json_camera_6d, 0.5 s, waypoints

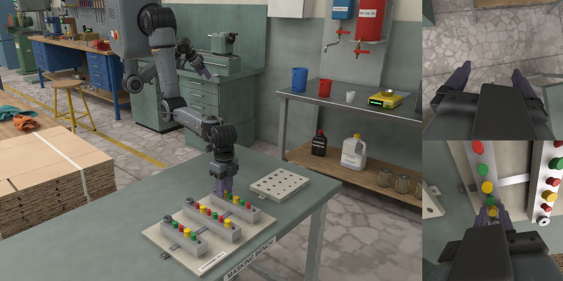R 46 175 1218, 2 92 39, -71 29 -64, 28. L -37 -375 2014, 52 65 55, 44 35 -83, 94. Base. Camera 1526, -2 -92 -39
{"right": {"position": [0.046, 0.175, 1.218], "rotation": [0.703, 0.268, -0.659, -0.711, 0.291, -0.640], "gripper": 0.028}, "left": {"position": [-0.037, -0.375, 2.014], "rotation": [0.730, -0.675, 0.108, 0.442, 0.345, -0.828], "gripper": 0.094}, "base": [0.000, 0.000, 0.000]}

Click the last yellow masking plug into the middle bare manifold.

{"right": {"position": [0.036, 0.125, 1.211], "rotation": [0.700, 0.196, -0.686, -0.711, 0.277, -0.646], "gripper": 0.028}, "left": {"position": [-0.037, -0.376, 2.014], "rotation": [0.730, -0.675, 0.108, 0.442, 0.345, -0.828], "gripper": 0.094}, "base": [0.000, 0.000, 0.000]}
